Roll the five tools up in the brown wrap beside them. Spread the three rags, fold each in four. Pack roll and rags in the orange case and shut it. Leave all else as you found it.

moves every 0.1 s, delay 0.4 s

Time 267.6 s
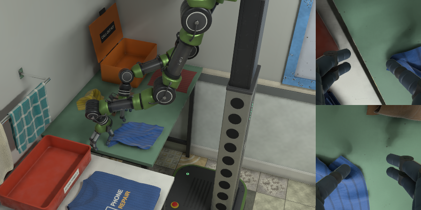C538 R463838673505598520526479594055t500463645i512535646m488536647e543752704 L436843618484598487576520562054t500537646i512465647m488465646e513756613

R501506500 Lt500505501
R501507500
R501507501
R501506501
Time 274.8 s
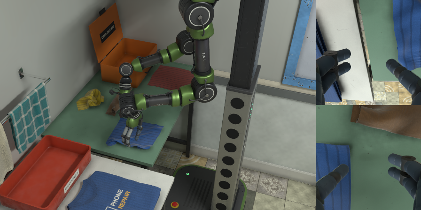C538 R464835682501598519508481598062t500460646i512539646m488539647e544747708 L475824606488598483557521580054t500537646i512465647m488465646e556754615

R513500488496479500500t500492500i500508500m500508500
R513499488496479501500t500496500i500505500m500504500
R513499489496479501500t500492500i500509500m500508500
R513500489496479501500t500496500i500505500m500505500
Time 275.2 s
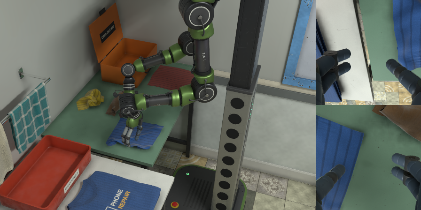C538 R468835677495599514479486597076t500453646i512546647m488546647e547749707 L475824606488598483557521580054t500537646i512465647m488465646e556754615

R513501490497479500500t500492500i500508500m500508500
R512502491498479499500t500495500i500504500m500505500
R511503492499479498500t500493500i500506500m500507500
R511504493499478498500i500505500
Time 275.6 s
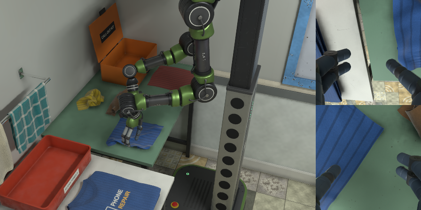C538 R472835673491599507455490589091t500445646i512554647m488553647e548749707 L475824606488598483557521580054t500537646i512465647m488465646e556754615

R511504494500478498500t500495500i500506500m500505500
R511505495500479497500t500495500i500505500m500505500
R511505495501479497500i500504500m500505500
R510504495501479497500t500495500i500505500m500505500
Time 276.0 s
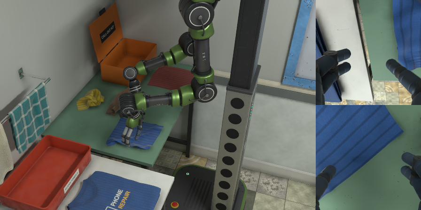C538 R476836670491600503436492576104t500439646i512560647m488560647e547749706 L475824606488598483557521580054t500537646i512465647m488465646e556754615

R510505495501479498500
R510505495500481498500t500496500i500504500m500503500
R509505496500483498500
R508506497500487498500
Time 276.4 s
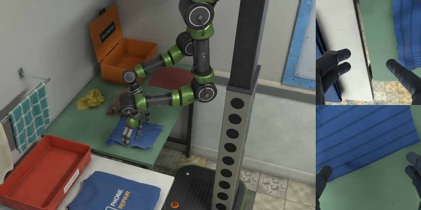C538 R479838668493600501418494557116t500433646i512566647m488566647e544747704 L475824606488598483557521580054t500537646i512465647m488465646e556754615

R505506498500491498500
R503507499500495498500
R502507500
R501507500500499499500
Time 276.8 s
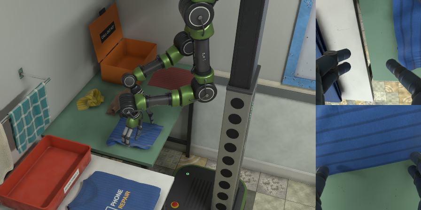C538 R482840666496600501407496536125t500428646i512571647m488570647e541745701 L475824606488598483557521580054t500537646i512465647m488465646e556754615

R501507501
R501507501
R501505501500500499500
R501504500
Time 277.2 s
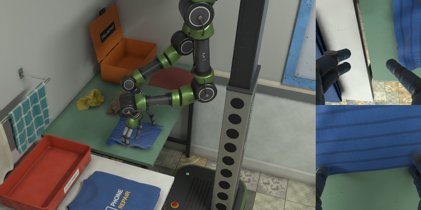C538 R483842666498600500405498530125t500428646i512571647m488570647e537743699 L475824606488598483557521580054t500537646i512465647m488465646e556754615

hold
Rt500502501i500498501m500498501
R502502501t500506502i500495502m500495502
Rt500509503i500493502m500493502
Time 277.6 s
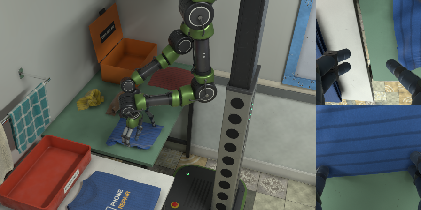C538 R483845666499600500405499530125t500428646i512571647m488570647e534741698 L475824606488598483557521580054t500537646i512465647m488465646e556754615

Rt500510503i500492502m500492502
Rt500510503
Rt500508502
Rt500505501i500498500m500498500
Rt500502500i500499500m500499500
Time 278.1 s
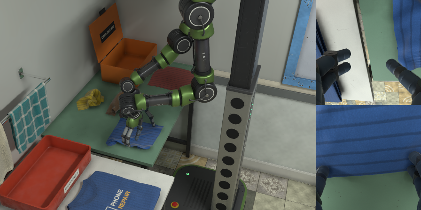C538 R483845665500600500404500530122t500429646i512568648m488568648e533740697 L475824606488598483557521580054t500537646i512465647m488465646e556754615

Rt500501500i500501500m500501500
R503503503t500500499i500501499m500501499
R505502507i500502499m500502499
R507502513t500499500
R509502520
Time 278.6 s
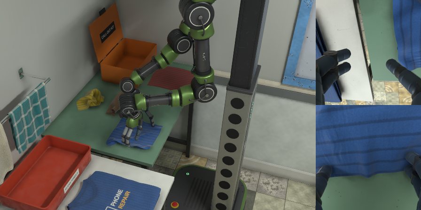C538 R483845665500600500405500530115t500433647i512565648m488565648e532740697 L475824606488598483557521580054t500537646i512465647m488465646e556754615

R511502524
R512502527t500501500
R513502528500501501500
R513502528
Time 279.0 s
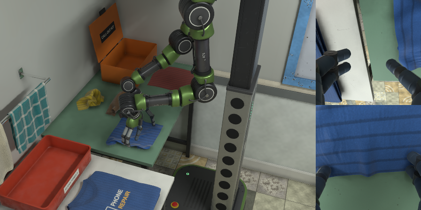C538 R484845668500600500405500530119t500431646i512567647m488567647e535742698 L474825606488598483557521580054t500537646i512465647m488465646e556754615

R513502528
R512502527
R512502527
R512501528
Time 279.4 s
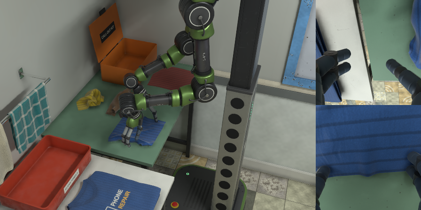C538 R488845678499600499405499531120t500430645i512567647m488567647e544747705 L475824606488598483557521580054t500537646i512465647m488465646e556754615

R512502528501501500500
R512502528
R512501527
R513501528
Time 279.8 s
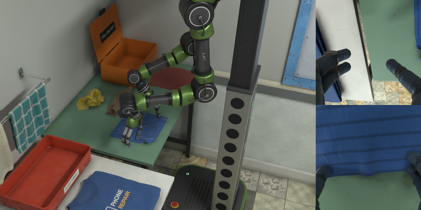C538 R491845685499600499405499531120t500430645i512567647m488567647e549750708 L475824606488598483557521580054t500537646i512465647m488465646e556754615

R513502527
R512502527
R512501527
R512501527500501500500
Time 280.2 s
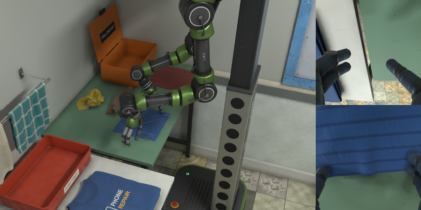C538 R495845695499600500405500531120t500430645i512567647m488567647e555752712 L475824606488598483557521580054t500537646i512465647m488465646e556754615

R512501527
R512502527
R513502527
R513501527
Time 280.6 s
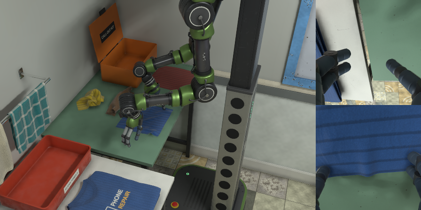C538 R498845704499600500405500531120t500430645i512567647m488567647e560753715 L475824606488598483557521580054t500537646i512465647m488465646e556754615

R512501527501501500500
R512502527
R512501527
R512501527
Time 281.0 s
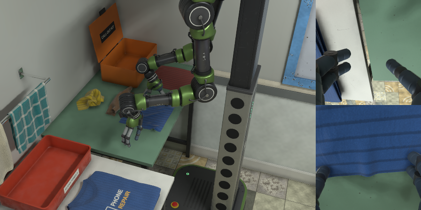C538 R502845713499600499405500532121t500430645i512567647m488567647e564754716 L475824606488598483557521580054t500537646i512465647m488465646e556754615

R512501527
R512502527
R512502527
R512501527501501500500
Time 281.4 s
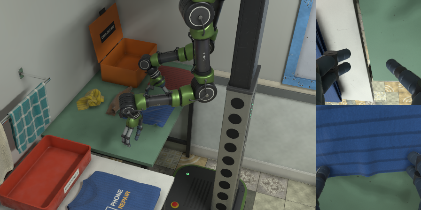C538 R506845722499600499406500533120t500430645i512567647m488567647e567754718 L475824606488598483557521580054t500537646i512465647m488465646e556754615

R512501525
R510501521
R508501515
R505501509
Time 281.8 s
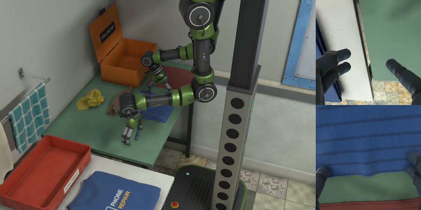C538 R510845732499600499406500533121t500430645i512568647m488567647e570755719 L475824606488598483557521580054t500537646i512465647m488465646e556754615

hold
hold
hold
R501496500501502503500 L496497505501500501500
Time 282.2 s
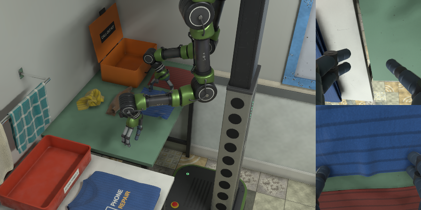C538 R512845738499600500406500534121t500430645i512568647m488567647e571755719 L475824606488598483557521580054t500537646i512465647m488465646e556754615

R500490499502503505500i500501500 L489495512503500502500
R498482498502506508500i500500499m500501500 L481491520504500504500
R496475497502508510500t500504500i500497500m500498500 L475488526505500506500t500498499i500501500m500501500
R494472496501510511500t500506502i500496501m500495501 L471486530506500507500t500499500
R491472496501512510500t500502500i500497500m500498500 L469485531506500507500t500499500
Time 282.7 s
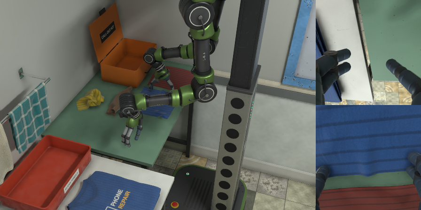C538 R512844739498600500406498535120t500430646i512567647m488567647e573755718 L474824607487598483557521580054t500537646i512465647m488465646e555754614

R488473495500513509500t500503499i500496499m500497499 L469486531506500507500
R486475495499514508500t500504501i500497501m500497501 L468486531506500507500t500499500
R486475495498515507500t500500499i500498500m500499500 L469486532506500507500
R485476495498515507500t500503500i500496500m500496500 L469485532506500507500t500499500i500501500
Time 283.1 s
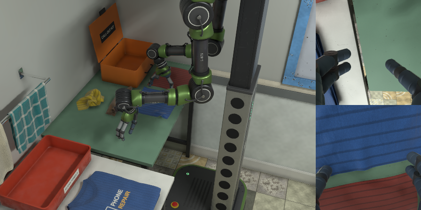C538 R510837738488599503410488542114t500434646i512565647m488565647e579755716 L466821615482598488555520581053t500535645i512465647m488466646e552755613

R485475495498515507500t500502499i500497499m500498499 L470486531506500507500m500501500
R485476494498515507500t500507499i500497499m500494499 L470486531506500507500
R485476494498515507500t500503500i500496500m500496500 L469487531506500507500i500501500
R485476494498515507500t500504500i500495500m500495500 L469487532505500507500t500499500
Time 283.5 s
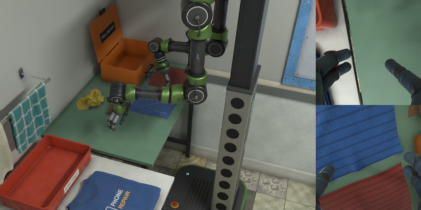C538 R505828736479598506420480557108t500437647i512562647m488562648e583755715 L454816626474596495554519582052t500535646i512466647m488466647e546755612

R485476494498515507500t500505500i500495500m500495500 L469488532504500506500m500501500
R485476494497515506500t500508500i500495500 L469489533503500505500
R486477494497515505500t500504500i500495500m500495500 L469490534501499504500i500501500
R486478493496515505500t500505500i500495500m500495500 L468491534500499504500t500499500
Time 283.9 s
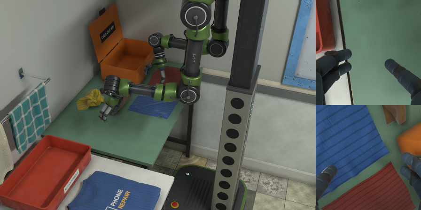C538 R499818734472595509436474573097t500442646i512556647m488556647e585755714 L441810639465594502552518584051t500534646i512467647m488466647e536755613

R487480493496515504500t500504500i500495500m500495500 L469491534500499504500m500501500
R488482493495516503500t500504500i500495500m500495500 L469491533500499503500
R487482492495516502500t500505500i500495500m500495500 L469491533500498503500i500501500m500501500
R488483491494515502500t500505500i500495500m500495500 L468492533500498503500t500499500
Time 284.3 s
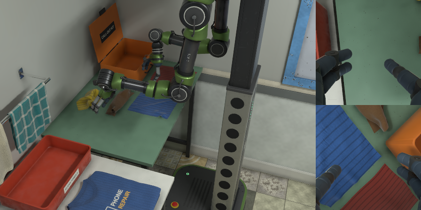C538 R494811733467594511451473583085t500449646i512551646m488552647e585755714 L431807650460592504551518584050t500534646i512467647m488467647e529754615

R488483492494515502500t500505500i500495500m500495500 L469492534500499504500i500501500m500501500
R488483492494515502500t500505500i500495500m500495500 L469491534500499504500
R488483492494516502500t500505500i500495500m500495500 L469491534500499504500i500501500m500501500
R488482492494516501500t500505500i500495500m500495500 L469491534500499503500
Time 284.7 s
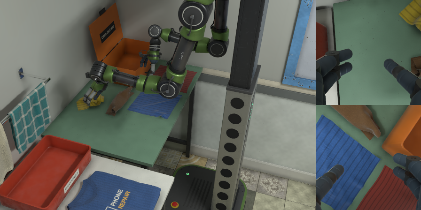C538 R489804730466593513469476592075t500453646i512545646m488546647e585755715 L420804662457590503548520585048t500533646i512468647m488468647e518752620

R488482492494515501500t500505500i500495500m500495500 L469491534500499503500
R488483492494515501500t500505500i500495500m500495500 L470491532500499503500t500498500i500501500
R490486493495513501500t500505500i500495500m500495500 L474493527500499503500t500499500m500501500
R493489494496510501500t500504500i500495500m500495500 L481494521500499502500
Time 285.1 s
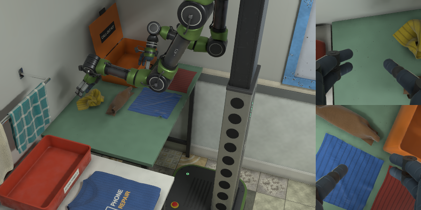C538 R484798727467593513487482598063t500460646i512539646m488540647e583755715 L408802674453588502546523586047t500532646i512468647m488468647e507748626

Rt500507498i500495499m500495499 L490496512
R499497498499502501500t500502500i500498500m500498500
Rm500499500
L501499499
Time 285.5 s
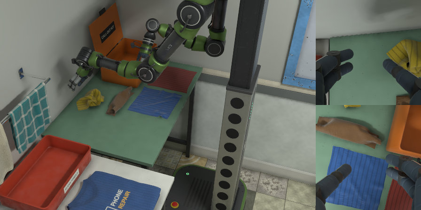C538 R479793725468594512506489599051t500465646i512534647m488534647e581755716 L397799686450587501544525586045t500531646i512469647m488469647e496741634

Rt500499500
hold
R501499500
hold
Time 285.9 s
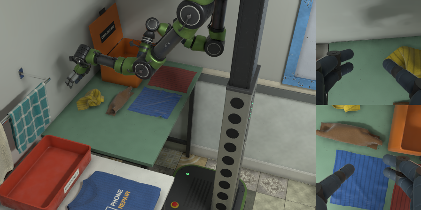C538 R478791724468594512511491599045t500469646i512530646m488531646e581755716 L394798689449586501543525587045t500531646i512469647m488469647e493738636

L501499499
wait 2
R501501499 L501501499
R501506499e499507500 L501506500e499506501
R501514500e499515500 L501513500e499514501
R501522500e499522500 L501521500e499522501
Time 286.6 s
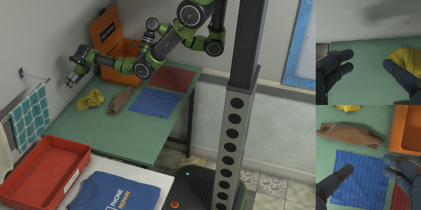C538 R478791724468594512511491599045t500468645i512530646m488531646e581755716 L394798689449586501543525587045t500531646i512469647m488469647e493738636

R501528500e499525500 L501527499e499524501
R501531500e500526500 L501530499e499525501
R501529499e499526500 L501528499e499525501
R501527499e499526500 L501527500e499525501
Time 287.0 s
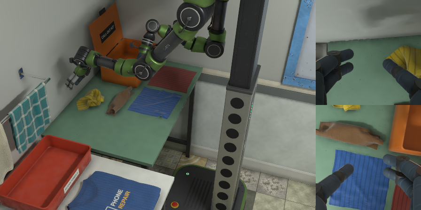C538 R478794724468594512511491599045t500468645i512530646m488531646e581757716 L394802689449586501543525587045t500531646i512469647m488469647e493740636

R501525499e499526500 L501525500e499525501
R501524500e498526500 L501524500e499525501
R501524500e498526500 L501524500e499525501
R501525500e499526500 L501525500e499525501
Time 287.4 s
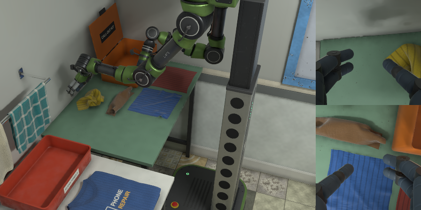C538 R478805724468594512511491599045t500468645i512530646m488531646e581766716 L394812689449586501543525587045t500531646i512469647m488469647e493749636

R501525500e499526500 L501525499e499525501
R501525500e499526500 L501524499e499525500
R501521499e498526501 L501520499e499525500
R501514499e497521501 L501514500e500521500
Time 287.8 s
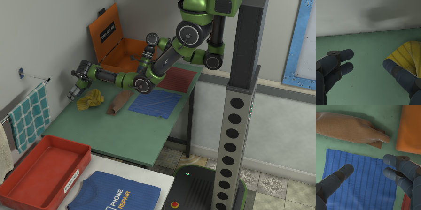C538 R478814724468594512510491599045t500468645i512530646m488531646e581775716 L394822689449586501543525587045t500531646i512469647m488469647e493758636

hold
hold
hold
hold
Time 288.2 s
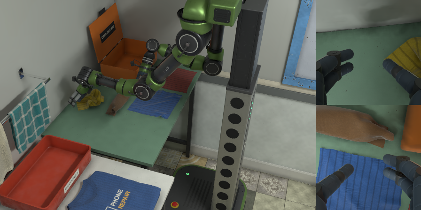C538 R478823724468594512511491599045t500468645i512530646m488531646e581785716 L394830689449586501543525587045t500531646i512469647m488469647e493768636

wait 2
L500502500
L500505501
L500508502
L500511503
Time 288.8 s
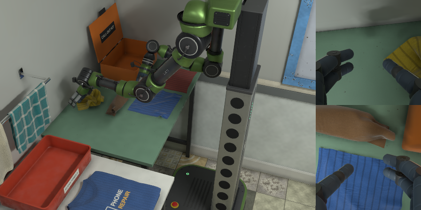C538 R478823724468594512511491599045t500468645i512530646m488530646e581788716 L394831689449586501543525587045t500531646i512469647m488469647e493771636

L500512504
L500513504
L499512504
L500512503
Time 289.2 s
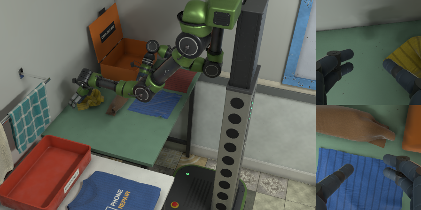C538 R478824724468594512511491599045t500468645i512530646m488530646e581788716 L394834690450586501543525587045t500531646i512469647m488469647e492770637

L500510502
L500508501
L500506500
L501506500
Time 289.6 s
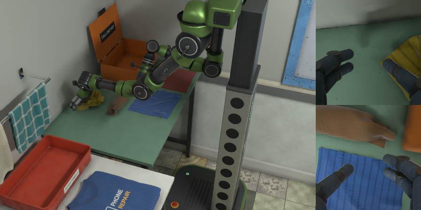C538 R478824724468594512511491599045t500468645i512530646m488530646e581788716 L394838691450586501543525587045t500531646i512469647m488469647e491769638

L501506500
L502506500
L501504500
L501503499
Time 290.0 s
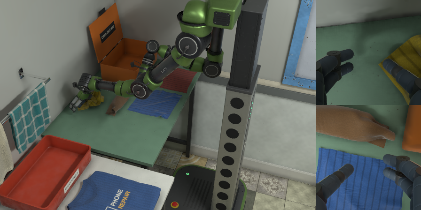C538 R478824724468594512511491599045t500468645i512530646m488530646e581788716 L393841692449586501543525587045t500531646i512469647m488469647e489768638

L501503499t500501500
hold
Lt500502500
hold
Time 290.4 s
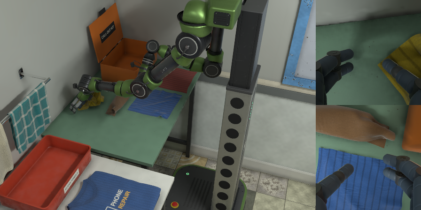C538 R478824724468594512511491599045t500468645i512530646m488530646e581788716 L393843692449586501543525587044t500531645i512469647m488469647e489767639

Lt500503501
L501502498
L501502495t500504501
L500502491
L499503485
L498503481499499499500
L498503478
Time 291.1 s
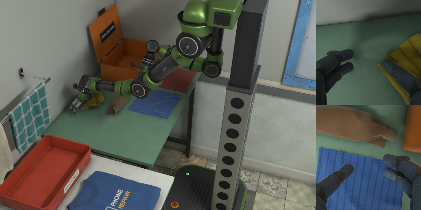C538 R478824724468594512511491599045t500468645i512530646m488530646e581788716 L393843692449586501543524587044t500530645i512469647m488469647e488767639

L498503477t500499500
L497503477
L498503478499499499500t500498500
L498503478
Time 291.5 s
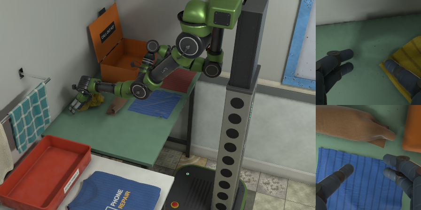C538 R478824724468594512511491599045t500468645i512530646m488530646e581788716 L393843689450586501543524587047t500534646i512469647m488469647e489768637

L498503477499499499500t500498501
L498503478
L498503477499499499500
L497503478t500499500
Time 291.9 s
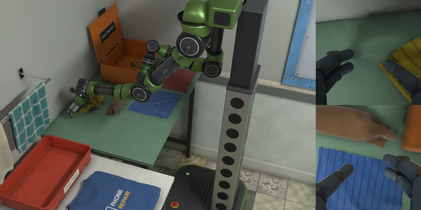C538 R478824724468594512511491599045t500468645i512530646m488530646e581788716 L391843682450587501543523587047t500533645i512469647m488469647e489769634

L497503477t500499500
L497503477499499499500
L498503478t500499500
L499503478499499499500
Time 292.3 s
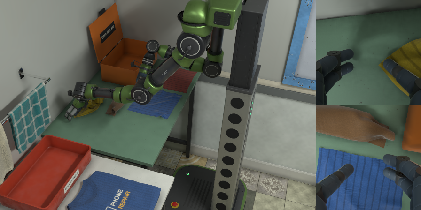C538 R478824724468594512511491599045t500468645i512530646m488530646e581788716 L390843675451587501542523588045t500532646i512469647m488469647e489770631

L500503478499499499500
L501503477499498498500
L501503477
L502503478499498498500
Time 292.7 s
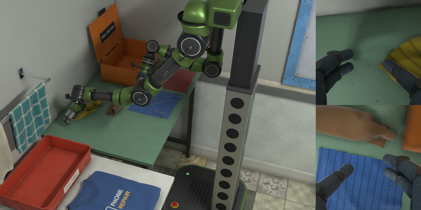C538 R478824724468594512511491599045t500468645i512530646m488530646e581788716 L388843667452588501542522588045t500531646i512469647m488469647e489770628

L502503478
L502503478499498499500
L502503477499498499500
L502503477499498498500
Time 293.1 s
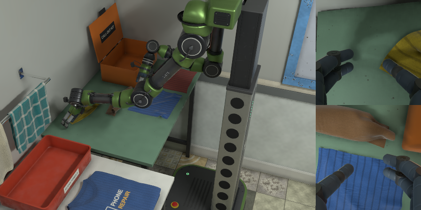C538 R478824724468594512511491599045t500468645i512530646m488530646e581788716 L388843660453588500540521589045t500531646i512469647m488469647e489771625

L502503478499498498500t500501500
L502503478499498498500
L502503478499498498500
L502503477
